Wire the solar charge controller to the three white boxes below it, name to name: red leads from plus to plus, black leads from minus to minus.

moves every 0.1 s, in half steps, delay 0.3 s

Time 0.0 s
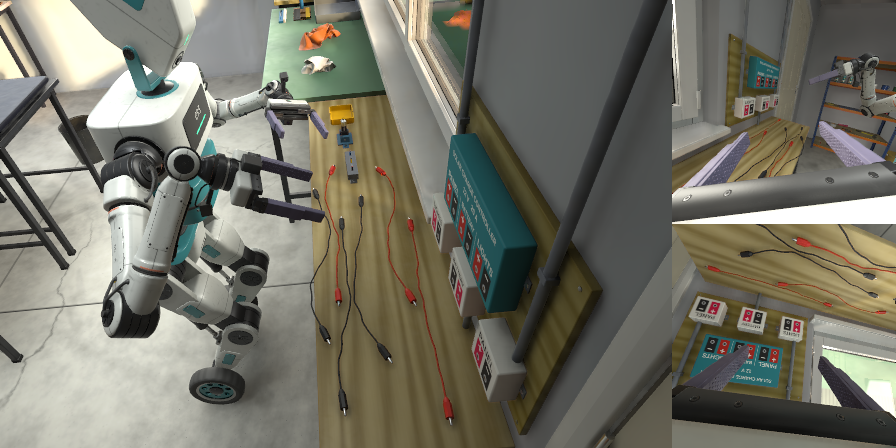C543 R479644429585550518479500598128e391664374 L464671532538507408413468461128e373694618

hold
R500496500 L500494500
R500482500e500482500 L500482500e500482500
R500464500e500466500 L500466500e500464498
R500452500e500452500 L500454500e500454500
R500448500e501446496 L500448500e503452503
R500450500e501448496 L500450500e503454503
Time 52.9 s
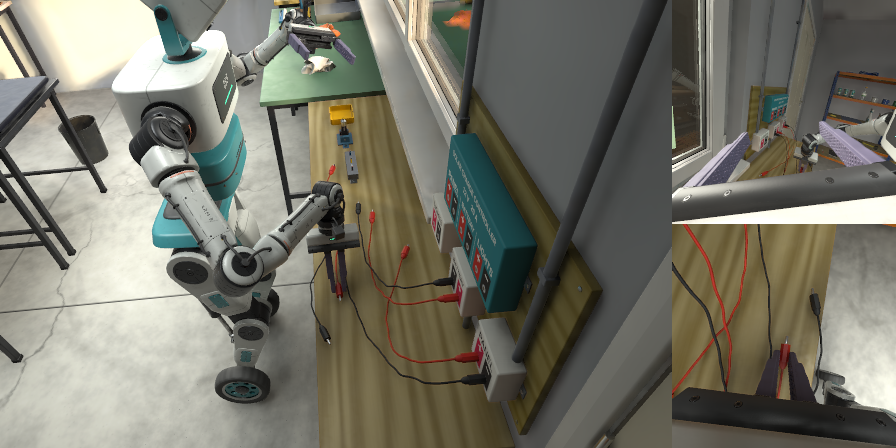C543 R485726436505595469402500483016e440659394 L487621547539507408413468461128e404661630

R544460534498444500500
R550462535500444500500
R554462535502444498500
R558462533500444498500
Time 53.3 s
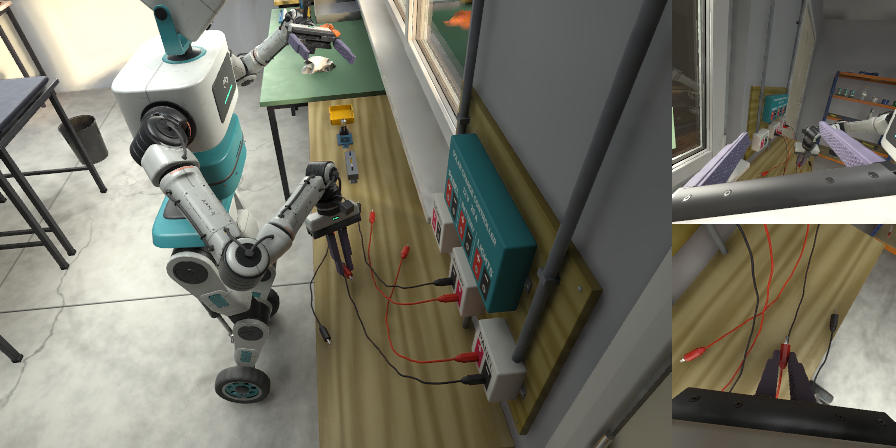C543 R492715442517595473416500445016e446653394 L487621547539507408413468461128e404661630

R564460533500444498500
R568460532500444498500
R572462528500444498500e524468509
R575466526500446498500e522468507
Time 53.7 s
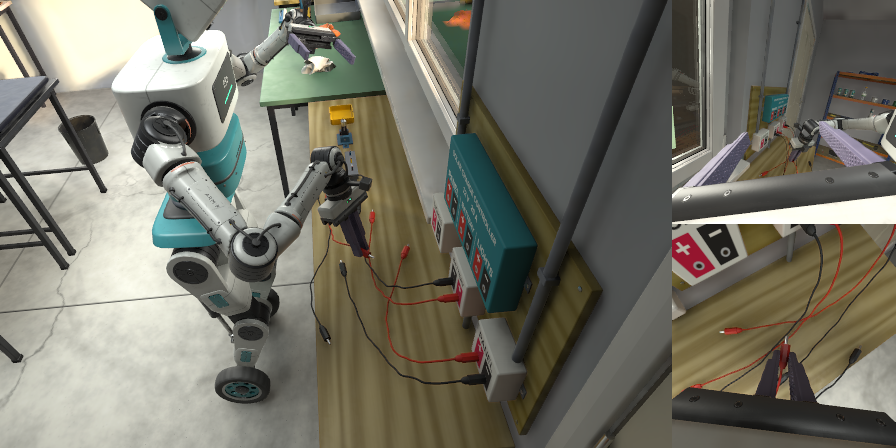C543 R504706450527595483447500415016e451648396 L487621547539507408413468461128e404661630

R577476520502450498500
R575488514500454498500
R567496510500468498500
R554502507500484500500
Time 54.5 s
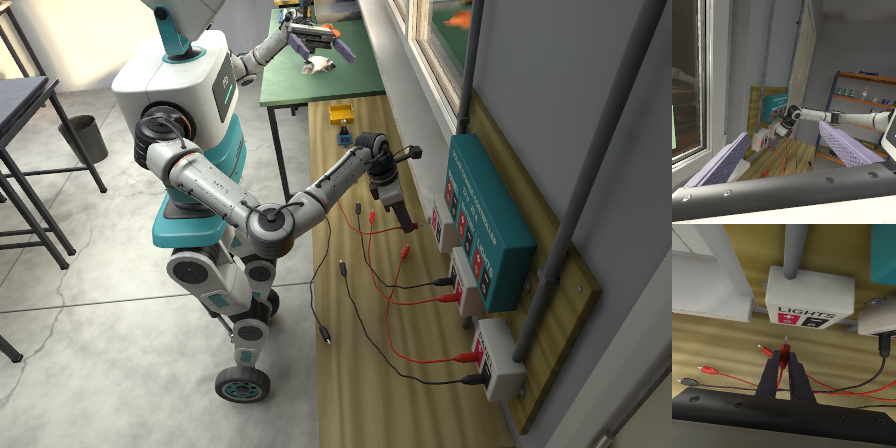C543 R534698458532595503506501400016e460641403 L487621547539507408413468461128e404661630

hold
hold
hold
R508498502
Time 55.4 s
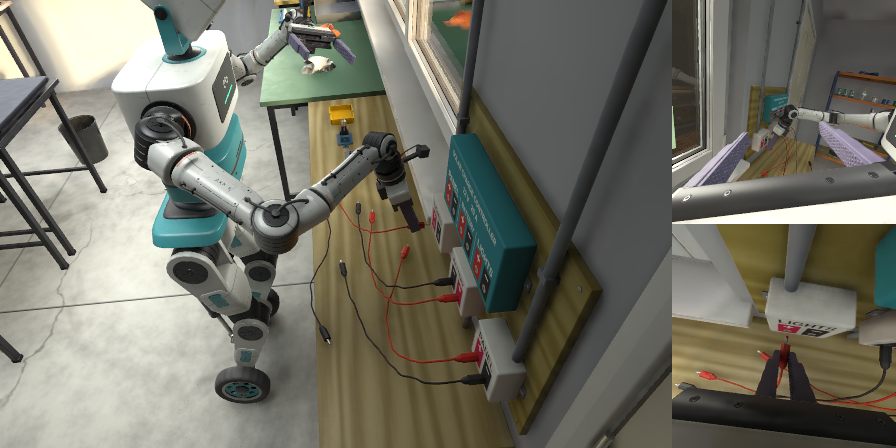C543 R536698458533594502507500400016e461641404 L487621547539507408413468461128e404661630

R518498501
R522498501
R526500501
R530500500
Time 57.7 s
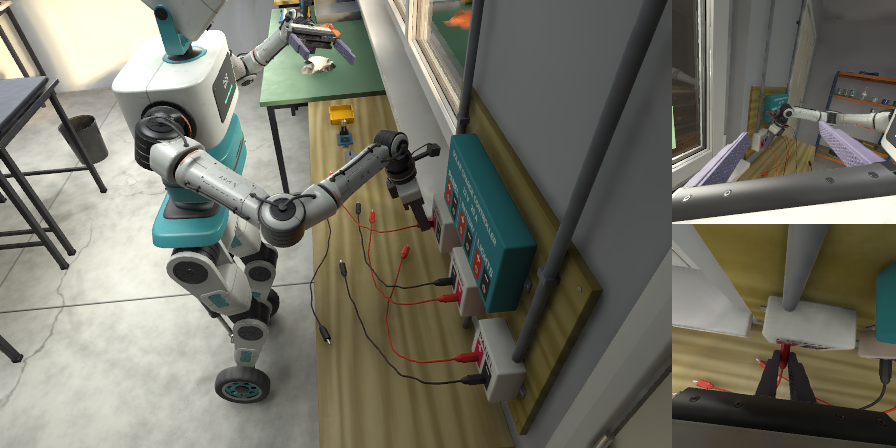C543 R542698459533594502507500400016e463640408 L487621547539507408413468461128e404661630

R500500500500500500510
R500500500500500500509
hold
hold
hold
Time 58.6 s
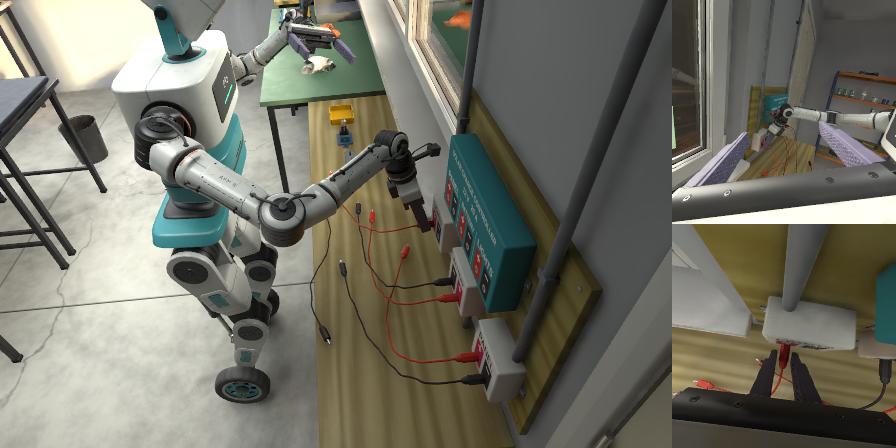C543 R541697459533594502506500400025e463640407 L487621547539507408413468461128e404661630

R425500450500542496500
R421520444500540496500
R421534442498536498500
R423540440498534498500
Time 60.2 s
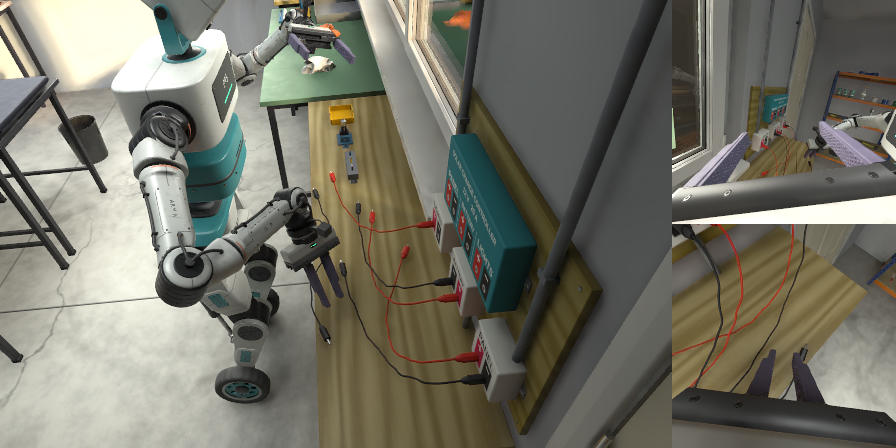C543 R479717412526589464418501443030e421641375 L487621547538507408413468461128e404661630

R491530486498514500500
R498512496
hold
hold
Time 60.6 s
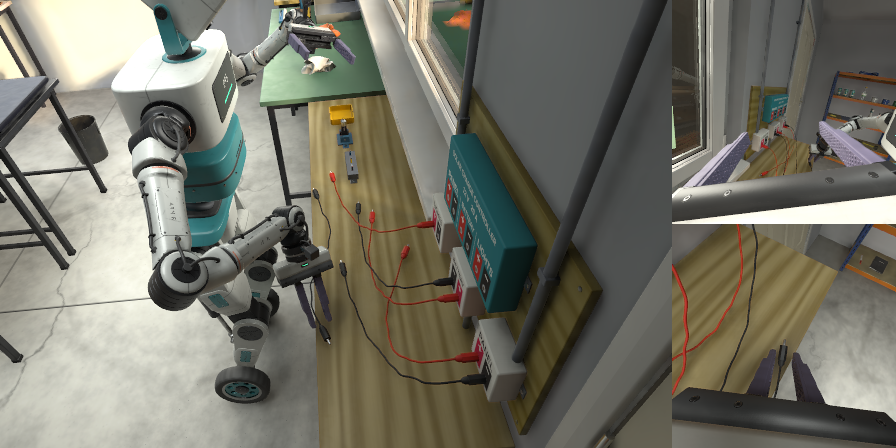C543 R473726406519588457409500459030e420644375 L487621547539507408413468461128e404661630

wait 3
R506514500
R510526497
R508532496e508506504
R504528496
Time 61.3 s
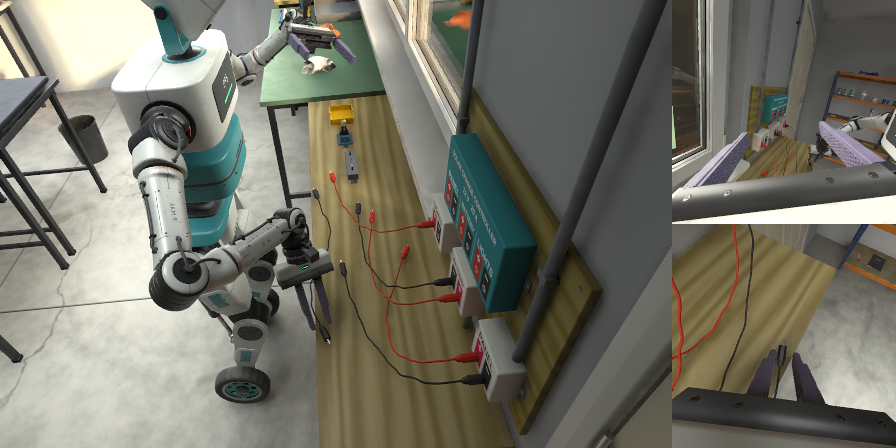C543 R474726406519588457409500459030e420644376 L487621547539507408413468461128e404661630

R502520496
R500510498
R500504498
hold
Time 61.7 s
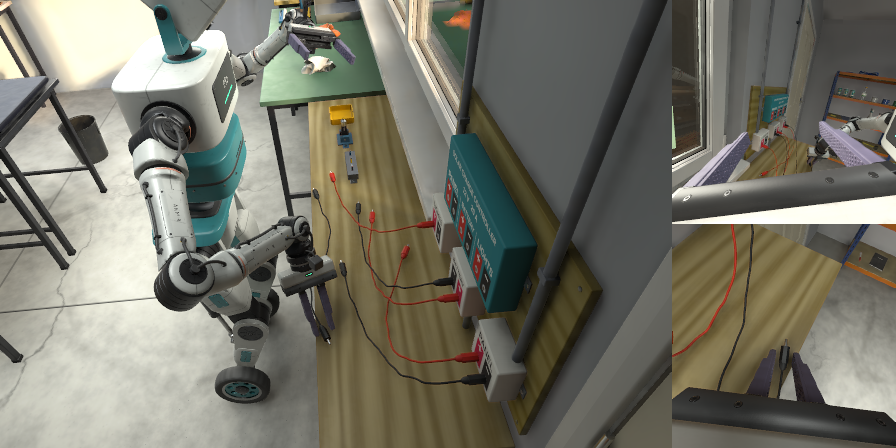C543 R475733405519588457409500459030e421646377 L487621547539507408413468461128e404661630

hold
R500500500502500500470
hold
hold
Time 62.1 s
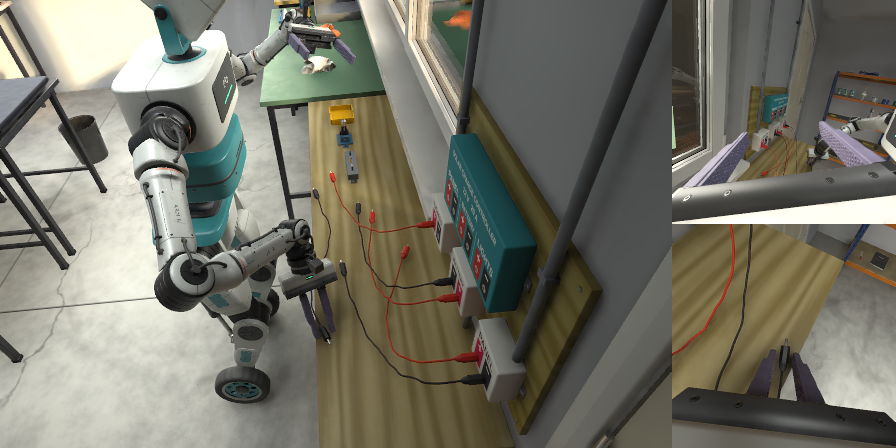C543 R475734405519588457409500459030e421646377 L487621547539507408413468461128e404661630

hold
hold
hold
hold
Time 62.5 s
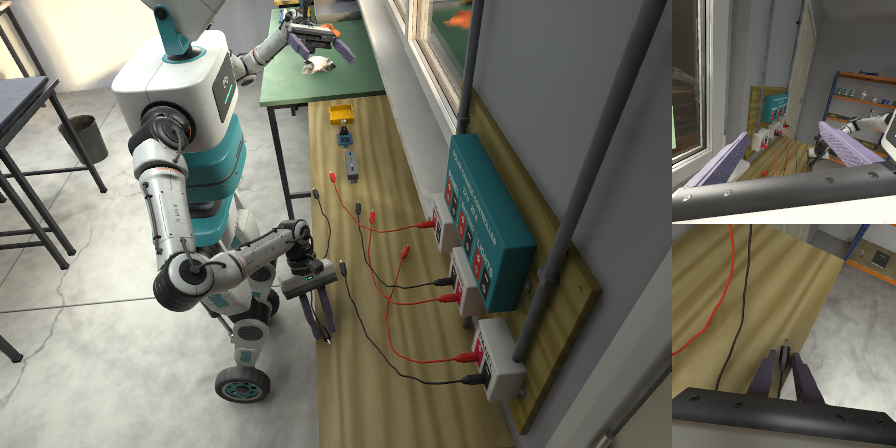C543 R475734405519589458409500459016e421646377 L487621547539507408413468461128e404661630

hold
R501472510500492500500
R505444520500484500500
R516434533498470500500
R530436546498458500500
R549440557498452498500
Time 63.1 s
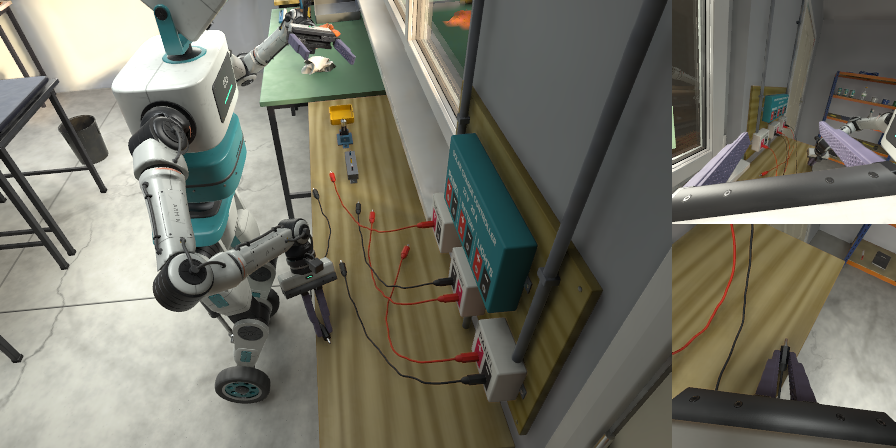C543 R475729406521589459411500455016e421643375 L487621547539507408413468461128e404661630

R561450563500452498500
R570458566500454500500
R573460564500454500500
R577460562500456498500
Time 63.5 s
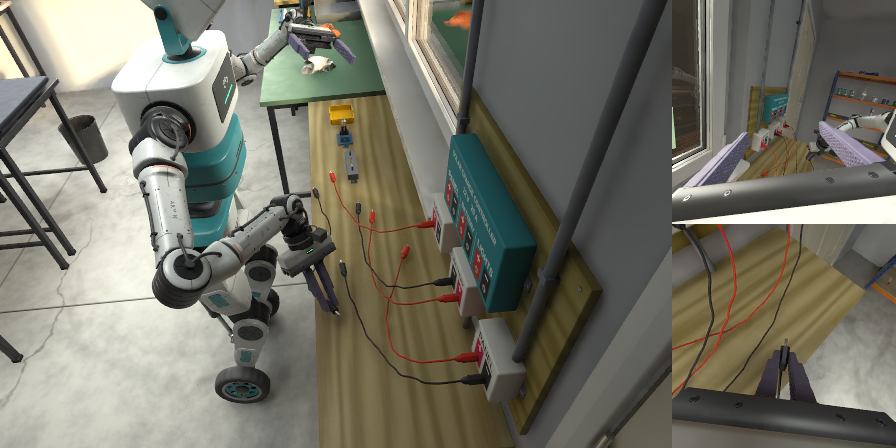C543 R483716417533588467429500429016e424642376 L487621547539507408413468461128e404661630

R577462560500458498500e547494522
R579462558500460500500
R581462552500460500500
R585466548500460498500
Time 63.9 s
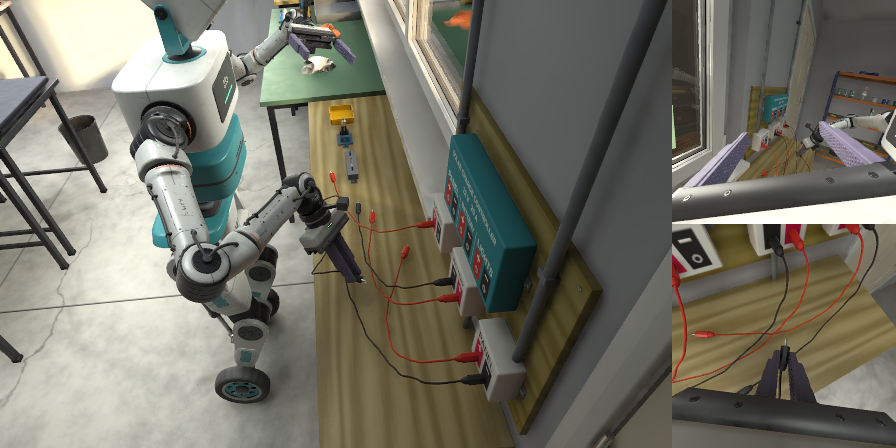C543 R500707431543588480457500410016e434642381 L487621547539507408413468461128e404661630

R586470542500460498500
R582480532502462498500
R575490520502468498500
R565498513500480498500
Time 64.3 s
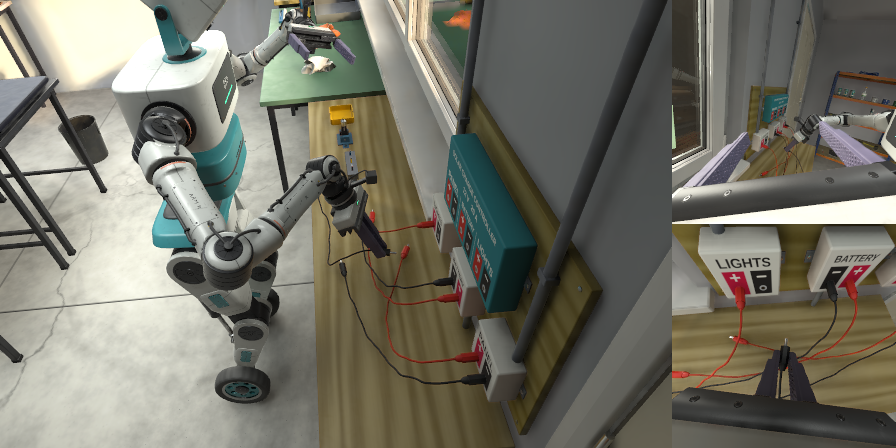C543 R518699442547588493486500401016e444641386 L487621547539507408413468461128e404661630

R550504507
R528504503500498498500
hold
hold
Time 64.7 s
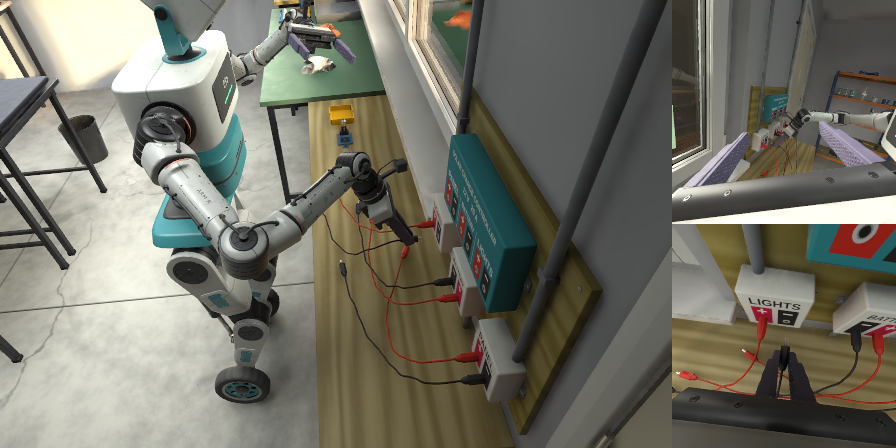C543 R534697447548588503506500400016e450641391 L487621547539507408413468461128e404661630

hold
hold
hold
hold
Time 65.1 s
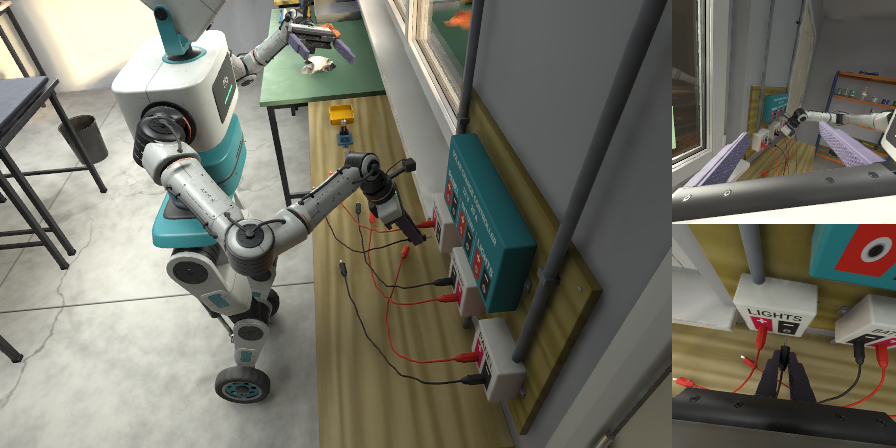C543 R536698447549587503506500400016e450641391 L487621547539507408413468461128e404661630

R508500502500498502500
R516500503
R518500503
R514500503
R512500501e510492507
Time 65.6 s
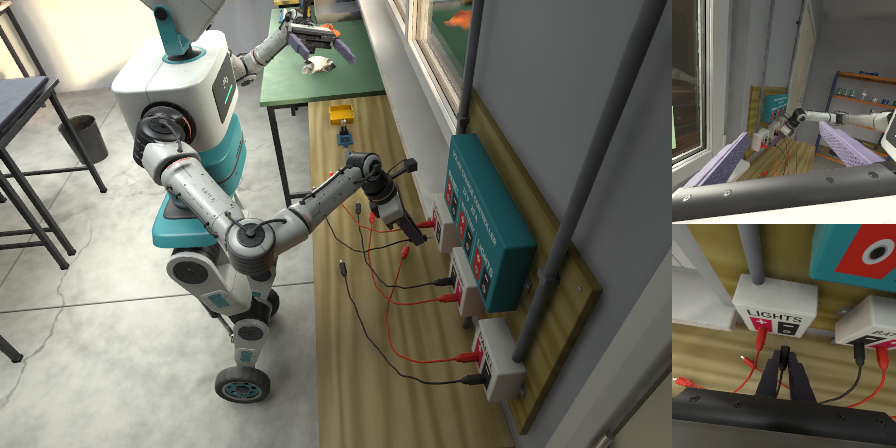C543 R538698447548588504507500400016e451641393 L487621547539507408413468461128e404661630

R514500501
R518498501
R520500501
R526500501
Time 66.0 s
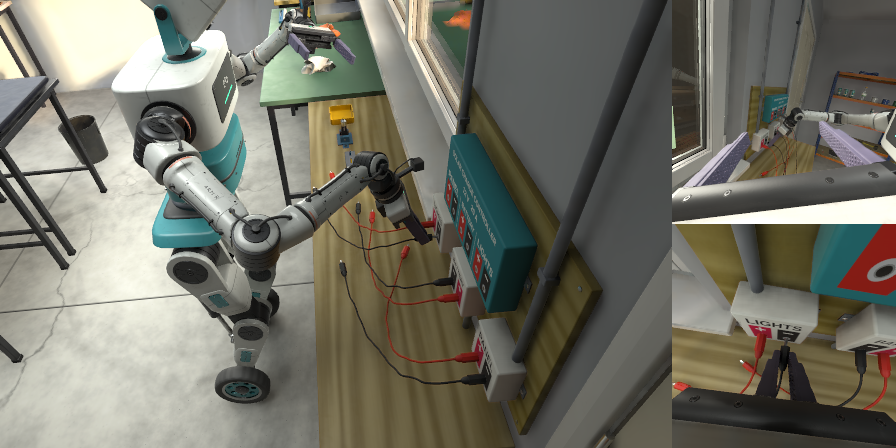C543 R541698447548588504507500400016e453640394 L487621547539507408413468461128e404661630

R528500501
R532500500
R530500500500500496500
R528500501
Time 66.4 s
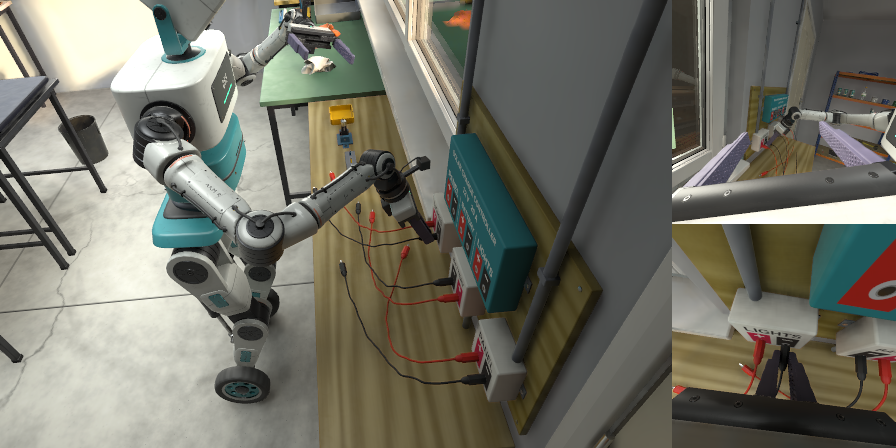C543 R543698448546589504507500400016e455640397 L486621547539507408413469461128e404661630

hold
hold
R510502499
R496502498
R492500498
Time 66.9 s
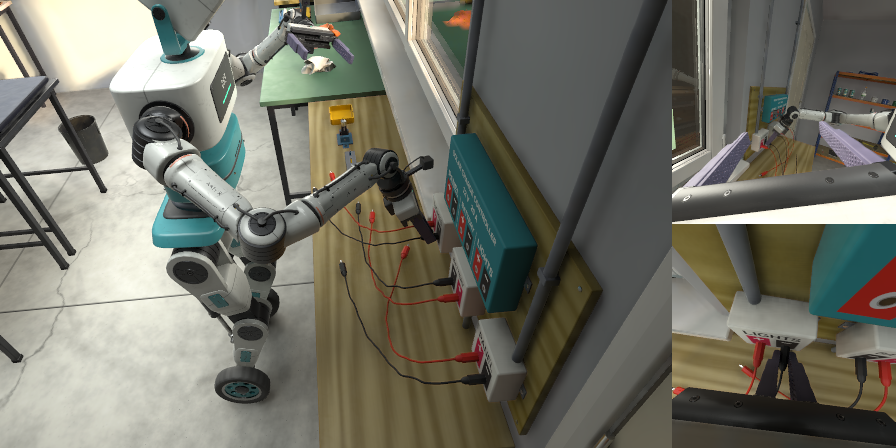C543 R544698448545589503507500400016e456640397 L486621547539507408413469461128e404661630

hold
R494500500
hold
R498498500500500500500
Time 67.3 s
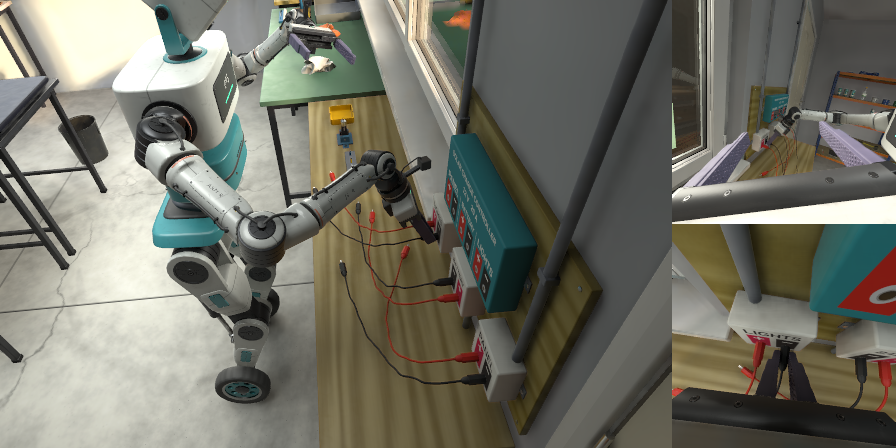C543 R544698448548588504507500400016e454641396 L487621547539507408413468461128e404661630

hold
hold
hold
R500500500
hold
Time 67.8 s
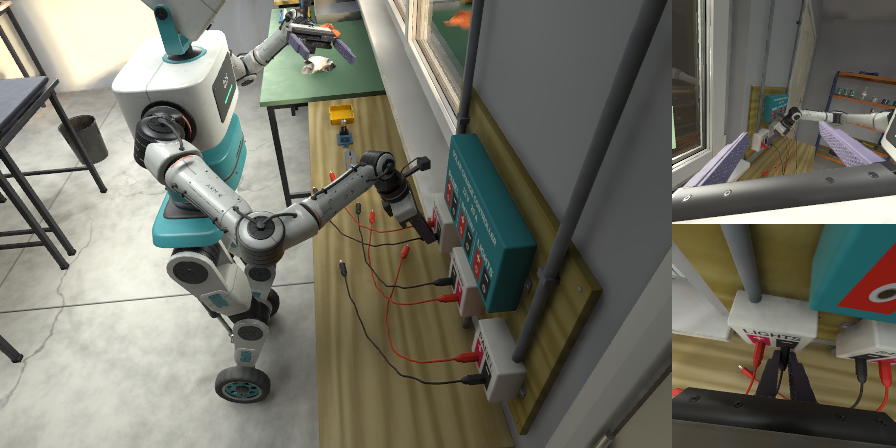C543 R544698448548588504507500400016e454641396 L487621547539507408413468461128e404661630

hold
hold
R500500500500500500510
R500500500500500500509
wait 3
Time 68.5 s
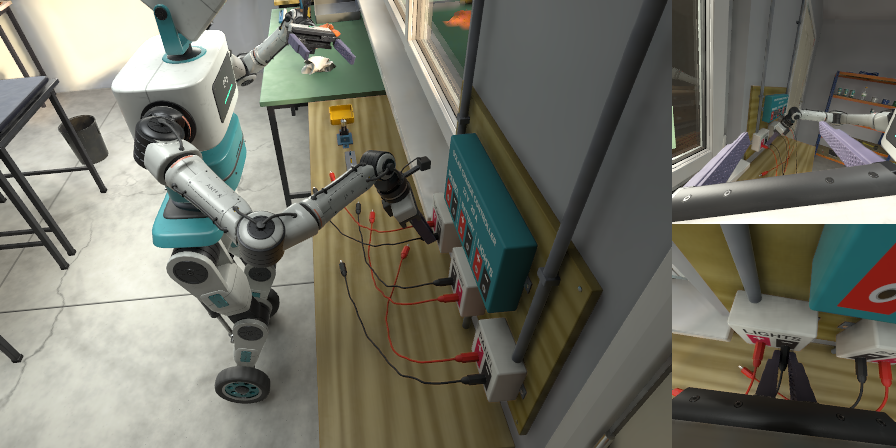C543 R544698448548588504507500400016e454641396 L487621547539507408413468461128e404661630

R488486503500494500500
R470464510500486500500
R453460525500472498500
R440474545500456496505
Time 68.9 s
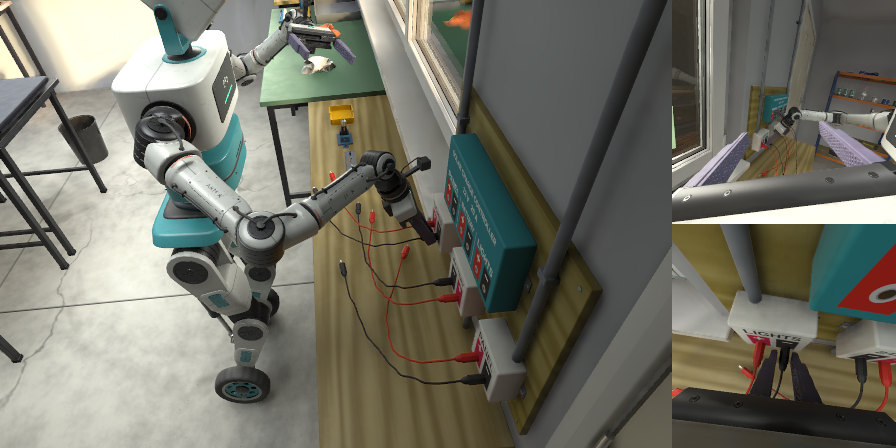C543 R543697448548588504509500400025e454640395 L487621547539507408413468461128e404661630

R431496564502450496500
R426512576502452498500
R426522582502454498500
R426528584502458498500
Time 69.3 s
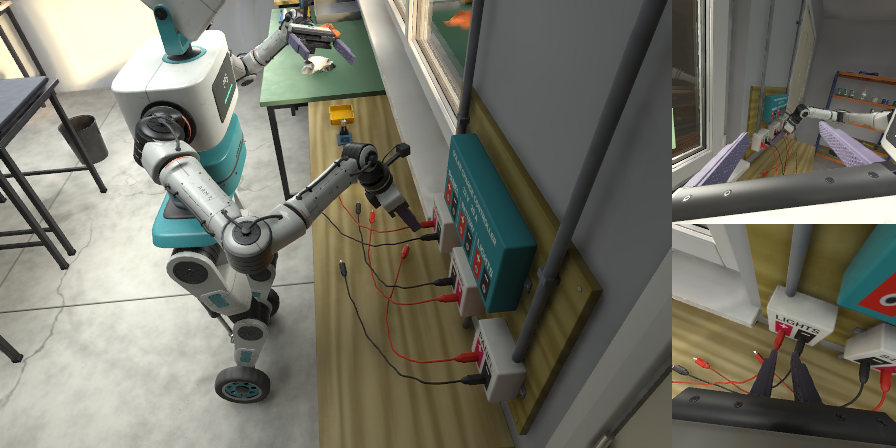C543 R530691457547586518537500407025e448639389 L487621547538507408413468461128e404661630

R428532584502462498500e500514506
R430534584502464498500
R432532584502464498500
R432534584504464500500
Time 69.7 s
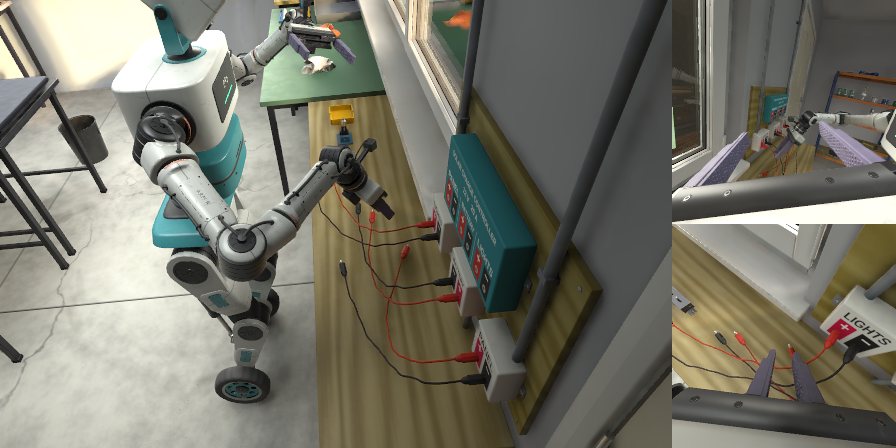C543 R514697475540585533565499424030e447642389 L487621547539507408413468461128e404661630

R432532586504466500500
R432532586504466500500
R432532586502464498500
R432532586502464498500
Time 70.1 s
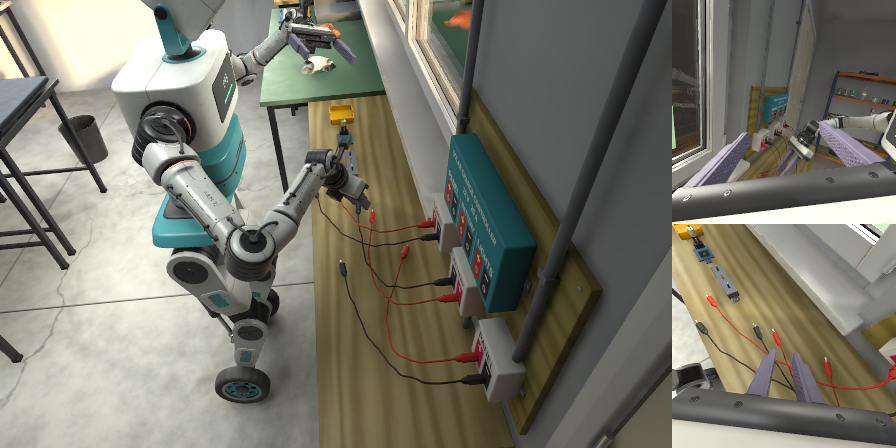C543 R499704494531584545583500444030e449648394 L487621547539507408413468461128e404661630

R432532586504464500500
R434532584504462500500e525520551
R434532586504458500500
R436532585504454500500
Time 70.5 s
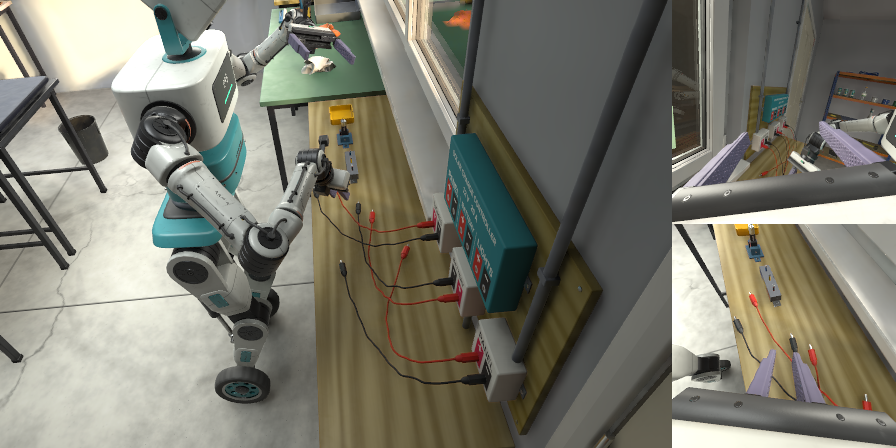C543 R484711513518583553595499468030e453655404 L487621547539507408413468461128e404661630

R442534577504454500500
R453534565504456500500
R468534548504464500500
R480534533504474500500
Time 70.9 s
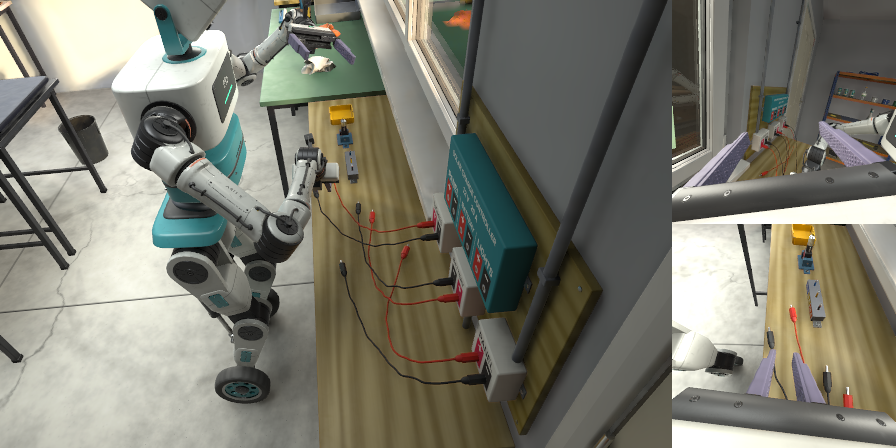C543 R470719531499581558600500502030e459659418 L487621547539507408413468461128e404661630

R489524519502484502500
R496510506
R500502500
hold
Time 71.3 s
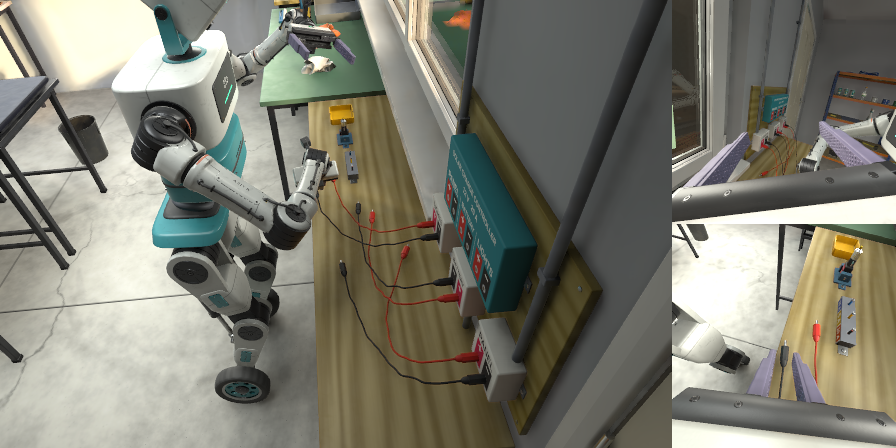C543 R465726539486580559597500523030e461661426 L487621547539507408413468461128e404661630

hold
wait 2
R502512508
R505524514
R501530514502502500500
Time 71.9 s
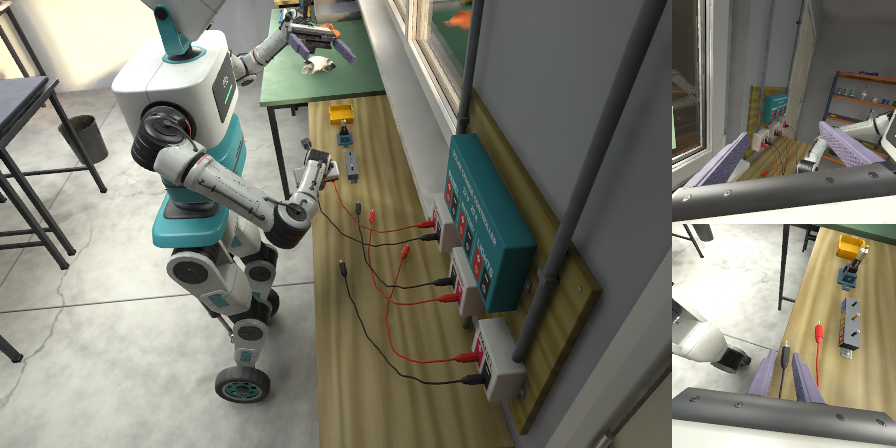C543 R465726539486580559597500523030e461661427 L487621547539507408413468461128e404661630

R499528510
R498518506
R500508502
R502504500
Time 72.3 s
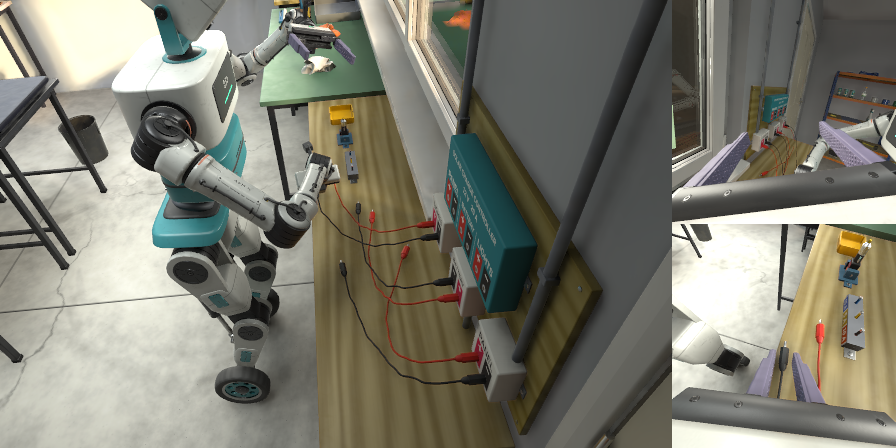C543 R465732542487579559597500522030e460664430 L487621547539507408413468461128e404661630

R500502500
hold
R500500500500500500470
hold
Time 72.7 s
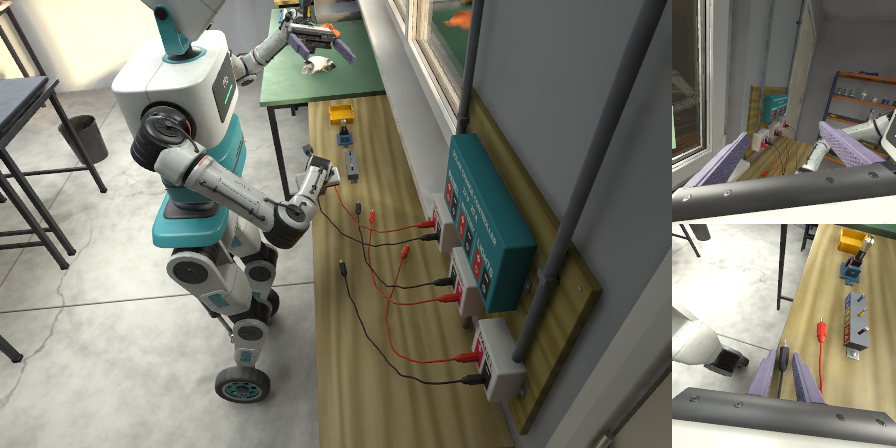C543 R465733542487579559598500522030e459664430 L487621547539507408413468461128e404661630

hold
hold
hold
hold
hold
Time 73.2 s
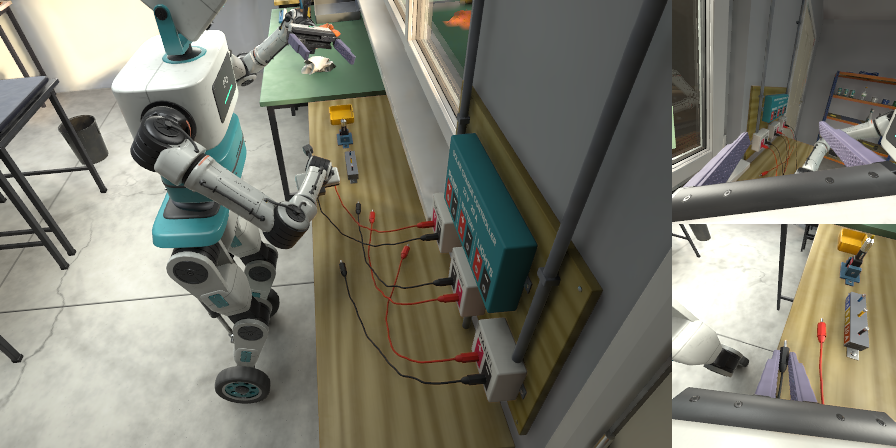C543 R465733542487579559598500522016e459664430 L487621547539507408413468461128e404661630

hold
R505474482
R510450461
R517440439
R522442423500498500500
R527448412e494454424
R529454408
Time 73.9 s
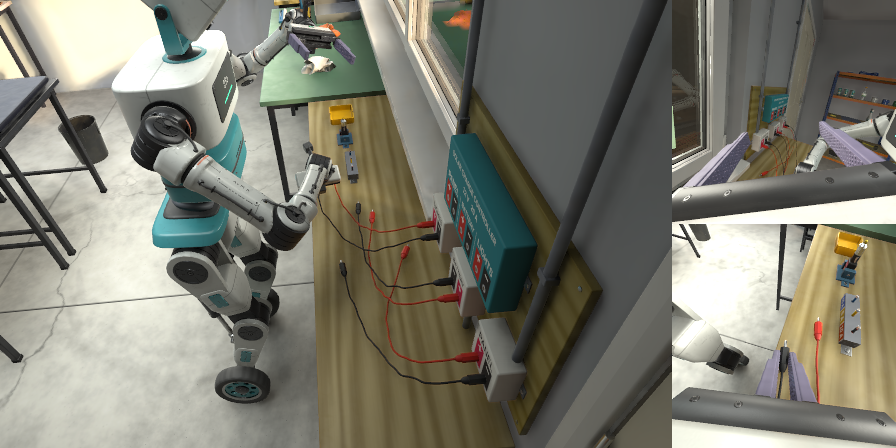C543 R467724534487579559598499522016e460660422 L487621547539507408413468461128e404661630

R529456406
R529460404
R531462404
R531464404
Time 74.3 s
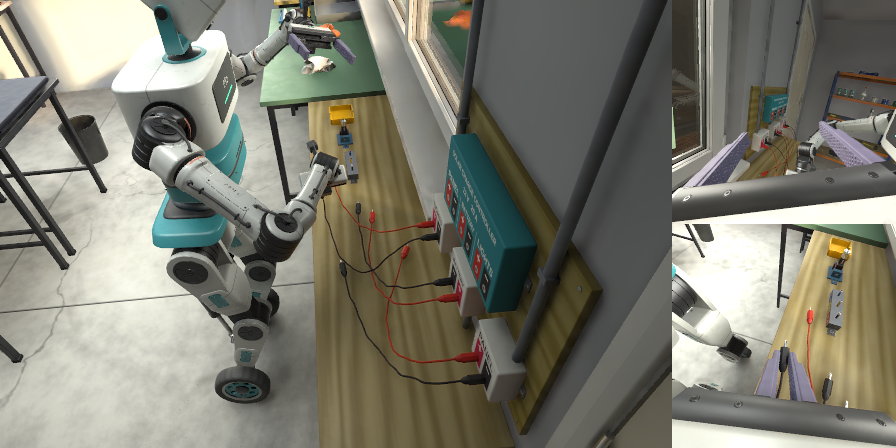C543 R473715517487579559597499522016e456650404 L487621547539507408413468461128e404661630

R533464404498506500500
R533464402500514500500e453458442
R531464402500524500500
R531464402500530502500
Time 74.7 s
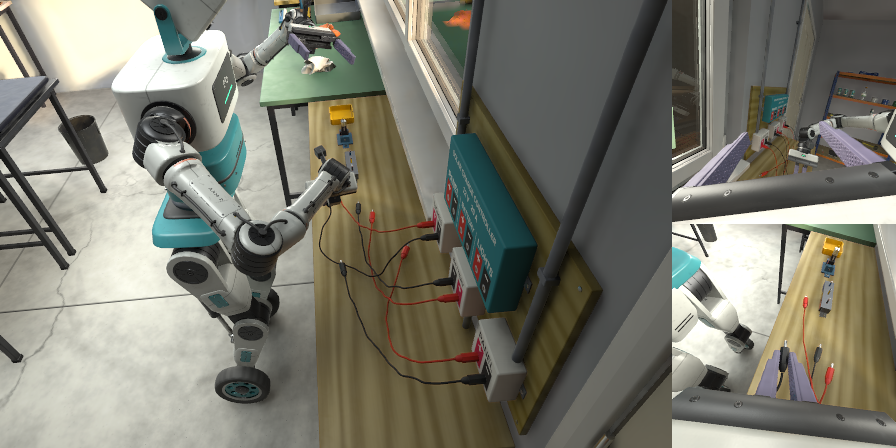C543 R480706496487579560598499522016e448643390 L487621547539507408413468461128e404661630

R533464402500532502500
R533464402500532500500
R535462402500532500500
R535462402500532500500
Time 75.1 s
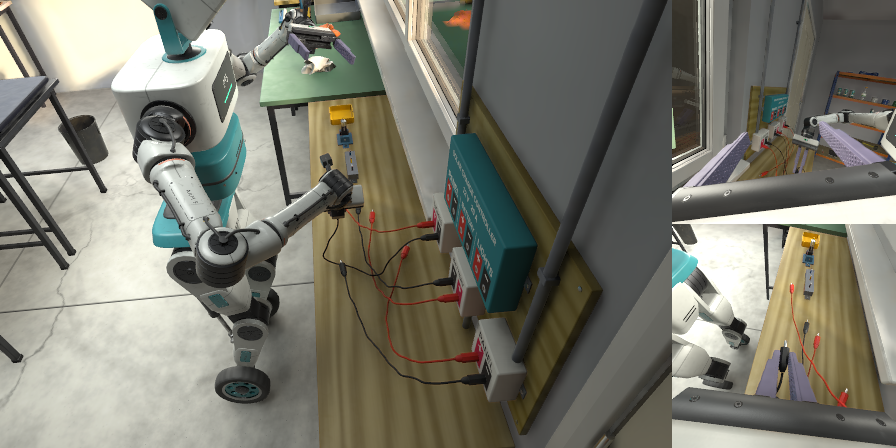C543 R487698474499579561600500503016e434634378 L487621547538507408413468461128e404661630

R535464402500532500500
R535462402500534500500
R537460402500534500500
R537462402500534500500
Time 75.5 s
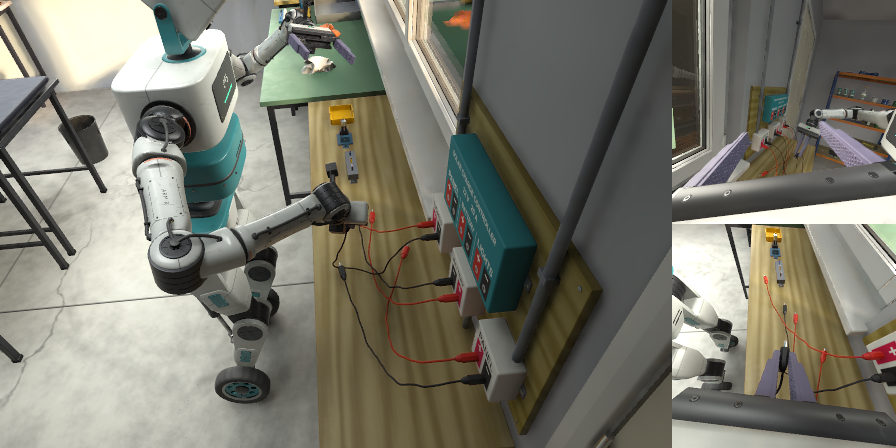C543 R495689452514579560598499478016e420626371 L487621547539507408413468461128e404661630

R537462402500534500500
R539460402500534500500
R541458402500536500500
R541458402500536500500
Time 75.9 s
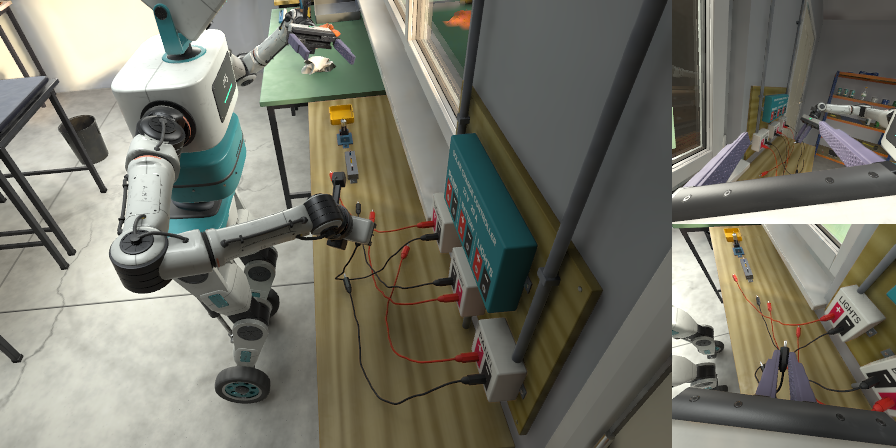C543 R502681430529579554589500453016e411621369 L487621547539507408413468461128e404661630

R543458402498538500500
R547458403498540500500
R551460405500544500500
R553460407500546498500
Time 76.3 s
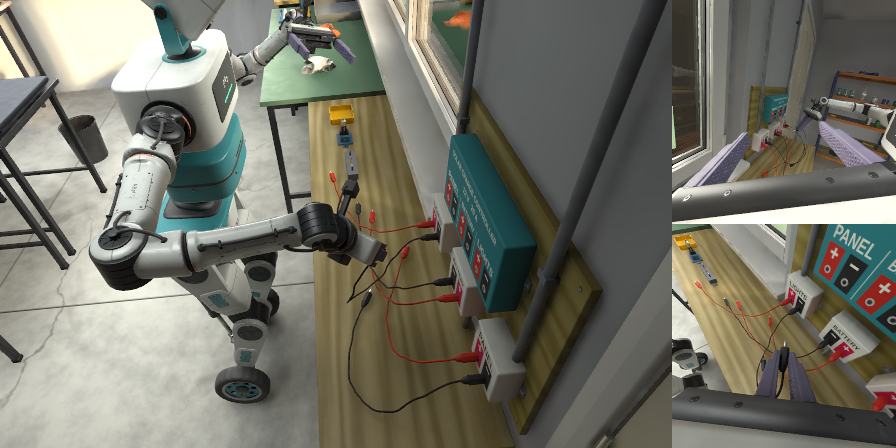C543 R511672408542579545573500431016e408619368 L487621547539507408413468461128e404661630

R557462411498550498500
R562466419498554498500
R561474437500552498500e540502506
R558484455500544498500e542498508
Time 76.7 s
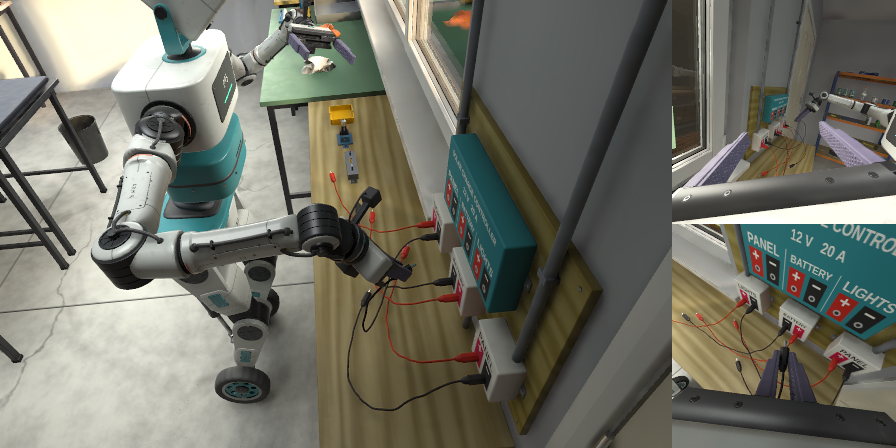C543 R524661385556579525541500409016e412619369 L487621547539507408413468461128e404661630

R555494473498530500500
R549500485498518500500
R530502494
hold
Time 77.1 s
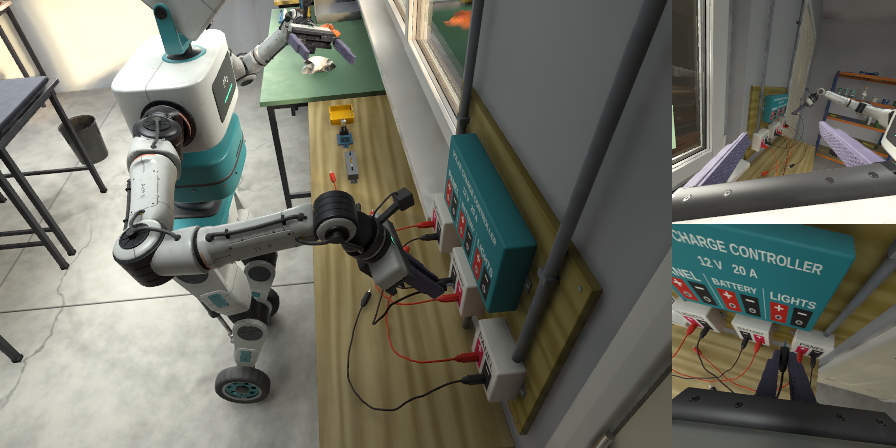C543 R535658375562578508512500401016e422620371 L487621547539507408413468461128e404661630

hold
R500500502500500500500
hold
R500502500
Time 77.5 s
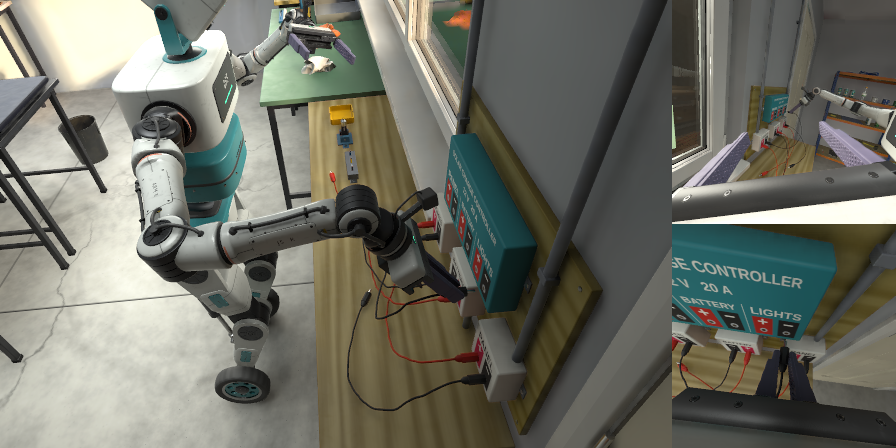C543 R541658373562579504507500400016e425620372 L487621547539507408413468461128e404661630

hold
hold
hold
R508498502502502500500
R516496501502502498500
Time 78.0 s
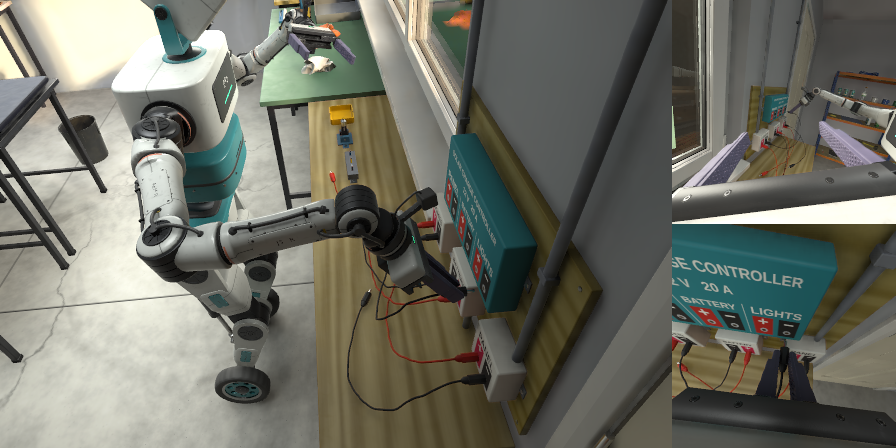C543 R541658373562579504507500400016e425620372 L487621547539507408413468461128e404661630

R518498501
R516500501
R514500501
R514500499
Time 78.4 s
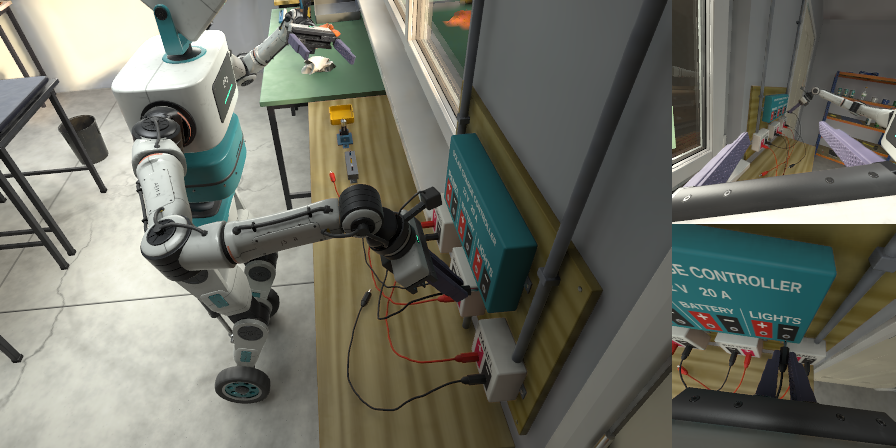C543 R544658374562578504506501400016e428621373 L487621547539507408413468461128e404661630

R516500501
R520500501
R528500503
R532500502
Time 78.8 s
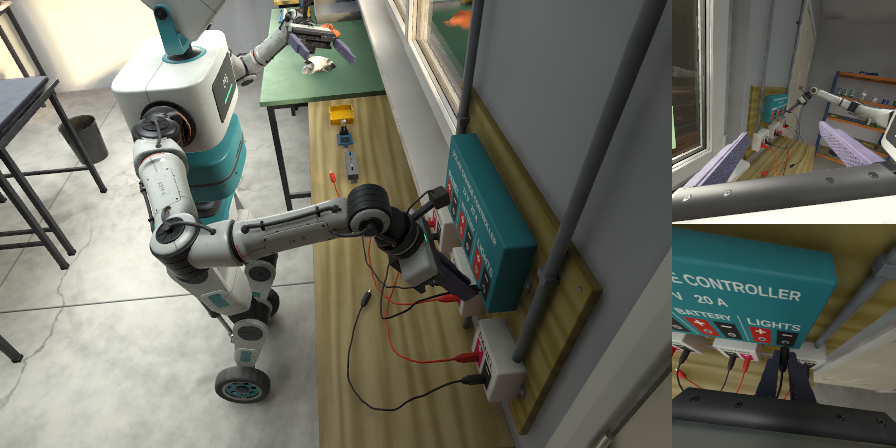C543 R546658374562578504506501400016e431621375 L487621547539507408413469461128e404661630

R532500502
R534502502
R528502500
R528502500
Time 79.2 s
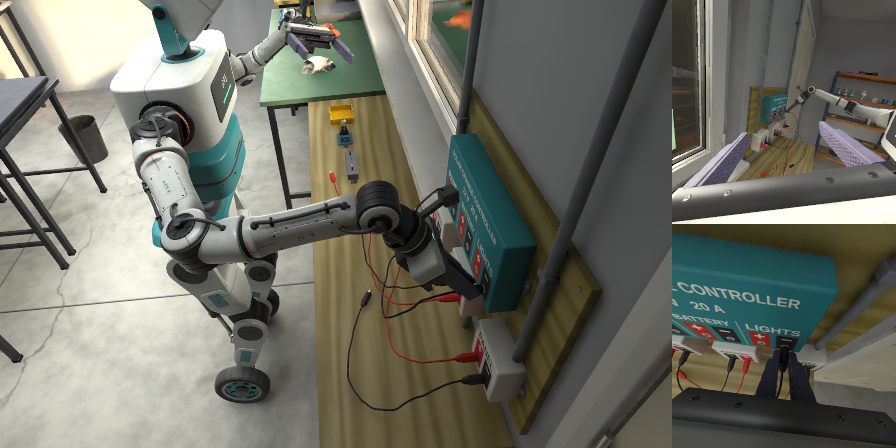C543 R549657374560580504506501400016e435621377 L486621547539507408413469461128e404661630

hold
hold
R510502499
R496502500
R492502500
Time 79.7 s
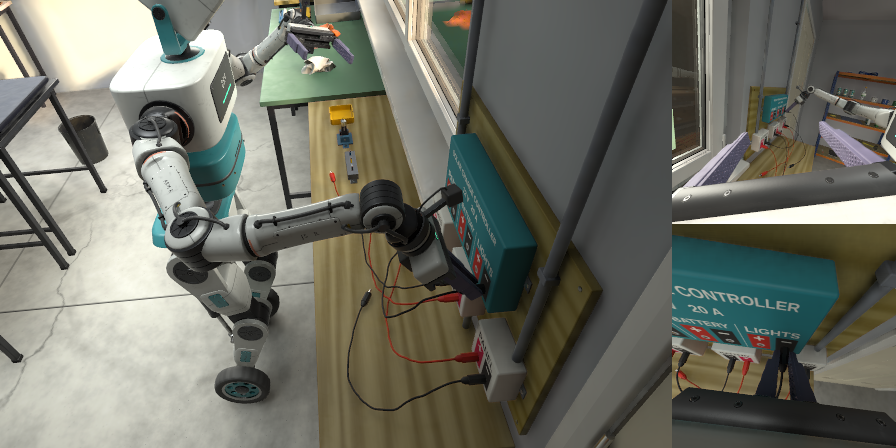C543 R549657374560580504506501400016e436621377 L486621547539507408413469461128e404661630

hold
hold
R498498500500500500500 B500500500
hold
